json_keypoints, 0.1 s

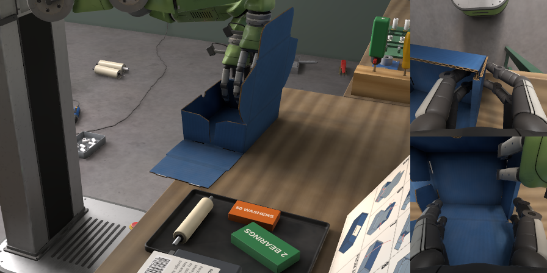R 555 45 869, 1 -7 -100, 6 100 -7, 126, tips 18 -74 147, 18 72 148, -18 73 147, -18 -74 147. L 476 121 782, 0 -21 -98, 1 98 -21, 8, tips 19 20 145, 18 -3 144, -18 -6 145, -18 17 145. Base. Camera 933 -1232 1409, -33 82 -46, 93 38 1
{"right": {"points": [553.5, 53.1, 989.0, 550.9, -28.0, 874.2, 559.7, 117.5, 864.3], "thumb": [18.3, -74.1, 147.0], "index": [18.4, 71.9, 147.7], "middle": [-18.4, 73.1, 147.2], "ring": [-18.4, -74.1, 146.6]}, "left": {"points": [475.8, 146.2, 899.5, 476.4, 134.9, 779.2, 476.1, 107.7, 785.0], "thumb": [18.5, 20.4, 145.1], "index": [18.4, -3.4, 144.1], "middle": [-18.4, -5.9, 144.7], "ring": [-18.4, 17.1, 144.5]}, "base": [0.0, 0.0, 0.000]}

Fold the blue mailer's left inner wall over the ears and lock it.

{"right": {"points": [549.4, 28.4, 990.3, 545.5, -49.1, 873.2, 555.6, 96.6, 867.6], "thumb": [18.3, -74.2, 147.0], "index": [18.4, 73.9, 147.1], "middle": [-18.4, 74.1, 146.9], "ring": [-18.4, -74.2, 146.3]}, "left": {"points": [475.9, 146.8, 897.9, 476.1, 134.6, 777.8, 475.9, 109.2, 783.2], "thumb": [18.5, 20.4, 144.1], "index": [18.4, -2.4, 144.1], "middle": [-18.4, -4.9, 144.7], "ring": [-18.4, 16.1, 144.5]}}
